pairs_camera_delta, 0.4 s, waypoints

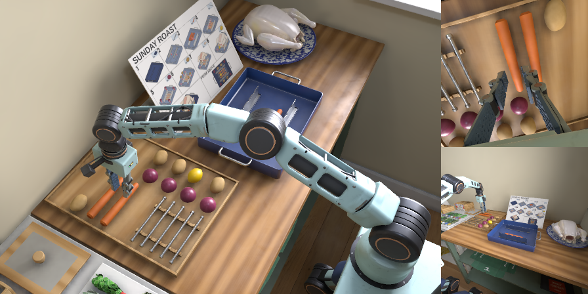R -276 112 1273, -8 59 80, -86 -45 24, 29. Base. Camera 1148, 0 -63 -78

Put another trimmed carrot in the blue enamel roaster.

position x=-11 y=+28 z=+10 | base forward=+0 left=+0 turn_left=+0.0
